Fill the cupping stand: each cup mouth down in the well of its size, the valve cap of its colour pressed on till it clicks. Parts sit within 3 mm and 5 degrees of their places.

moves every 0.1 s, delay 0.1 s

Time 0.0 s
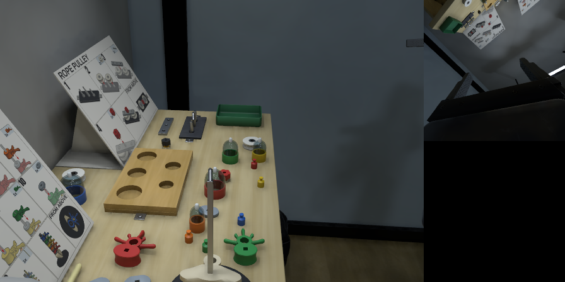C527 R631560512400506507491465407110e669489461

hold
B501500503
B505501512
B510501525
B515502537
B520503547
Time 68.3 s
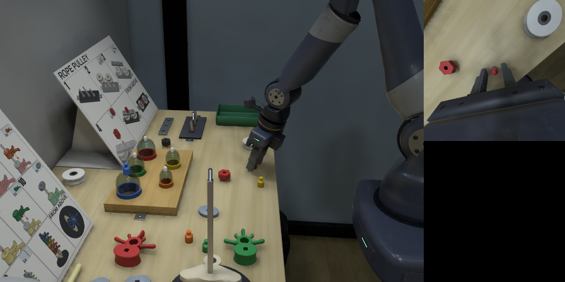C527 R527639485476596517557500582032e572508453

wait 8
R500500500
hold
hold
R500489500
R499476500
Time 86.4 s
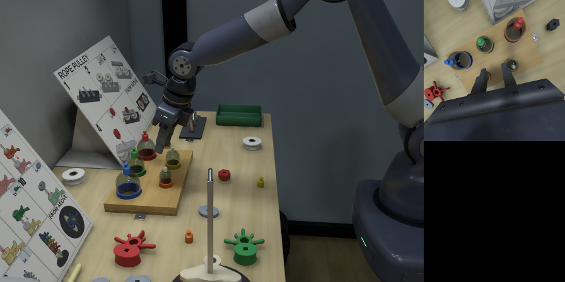C527 R474616465470595509529500596033e559512442

R555502495499503498500
R553501496499503498500
R554501496500503498500
R553502496500503498500
R554503496499503499500
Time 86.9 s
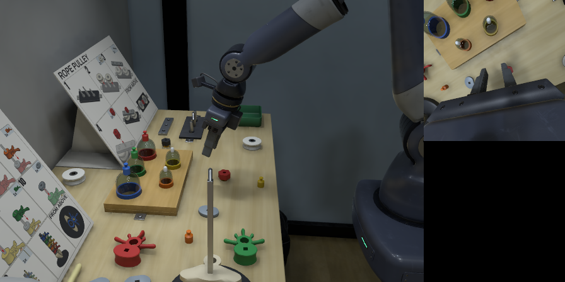C527 R503618463473596510535500594033e577503439

R552506496499503499500
R550509496500503498500
R542512496500502498500
R533515497
R521518498
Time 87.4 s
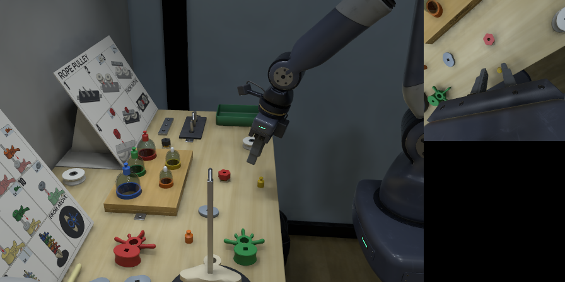C527 R527623461475596510539500592033e589499436

R511517499
R504511500
hold
hold
hold
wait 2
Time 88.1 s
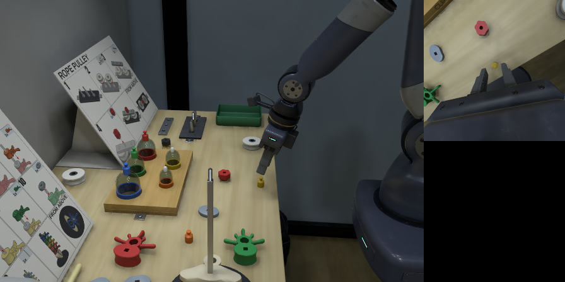C527 R530628461476596511539500592033e586500438

R500500501
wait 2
R500500500
hold
R500501500
R499507500
R498513501
R498518501500500501500
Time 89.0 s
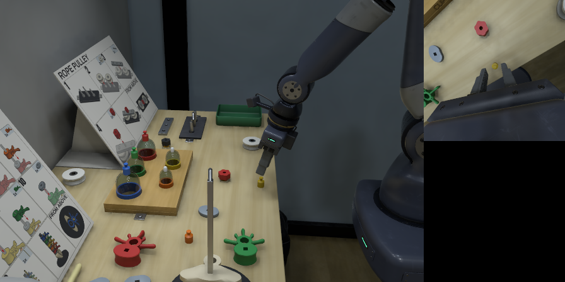C527 R530630461476596511539500592033e582501439

R498519500
R499517500
R500513500
R501507500
hold
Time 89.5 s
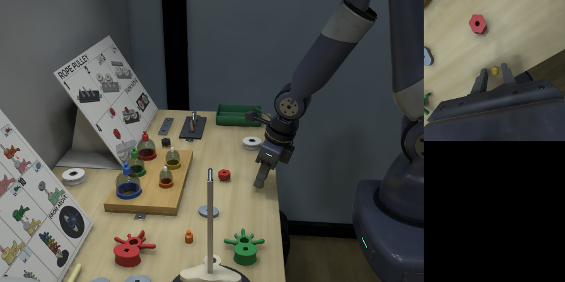C527 R529639462475596511539500592033e574504443

hold
R500499500500500500475
hold
hold
hold
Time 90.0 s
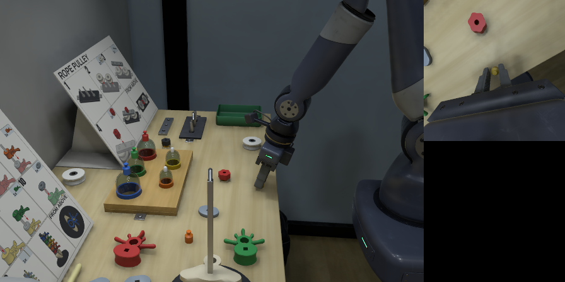C527 R529639462475596511539500592017e574504443

hold
hold
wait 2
R501489501
R499477501
R494465502
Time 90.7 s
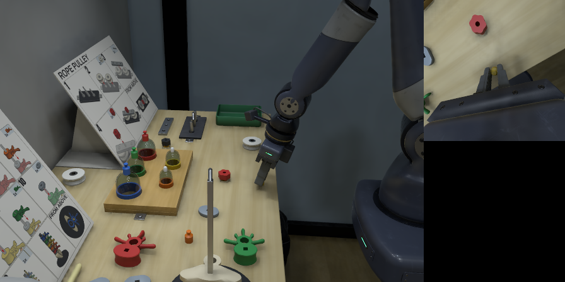C527 R529636462475596511539500592016e576504442

R486461504500499500500
R473464508
R462471511500499500500
R456481513
R452488514500498500500
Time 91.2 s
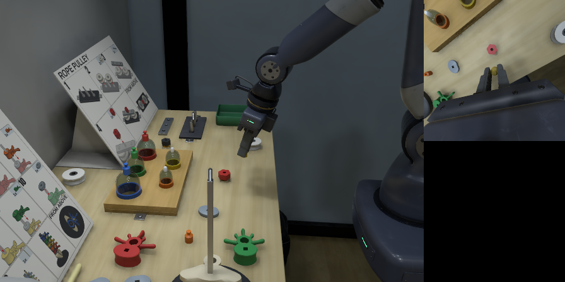C527 R513617466475596510537500593016e583501438

R451493514
R451495514500499500500
R451497514500499500500
R452498514500499501500
R458499512500499501500
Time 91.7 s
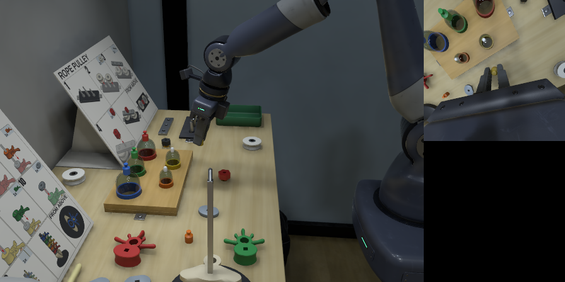C527 R488615472475597509535500594016e569507443

R465501509
R475504507
R483507505
hold
R499501500
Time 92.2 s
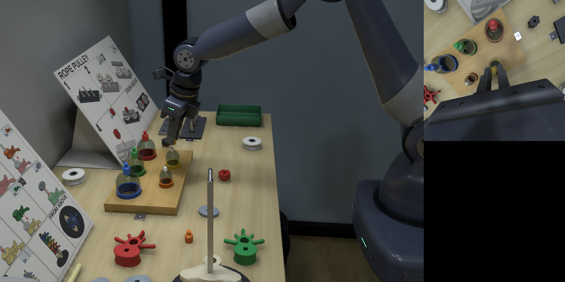C527 R473617476475596509534500594016e556515447

R501499500
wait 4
R502499500
hold
hold
R501499500
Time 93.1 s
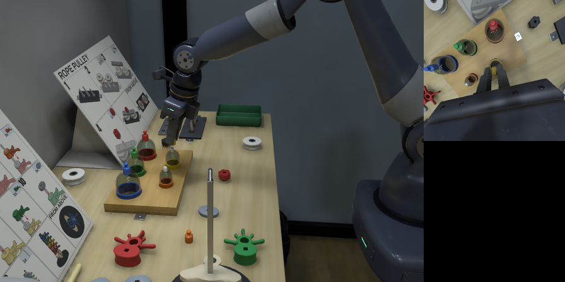C527 R473617476475596509534500594016e556516447

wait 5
R500500500
R500502500
R500504499
R501505499
R501505500
R501505500
